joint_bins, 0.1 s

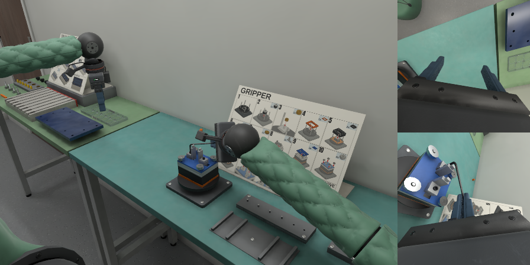R joints 57 42 -60 119 -133 49 -54, 777 -2 1001, 59 66 -48, 44 24 87, 3. L joints 104 63 -98 98 96 -93 -11, 785 459 1064, 0 0 -100, 71 71 0, 88. Torso joints 639. Camera 6 -388 1487, 77 44 -46, 47 -88 -5

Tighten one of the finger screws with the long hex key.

130 128 127 126 135 125 121 0 128 128 128 128 128 128 128 204 128
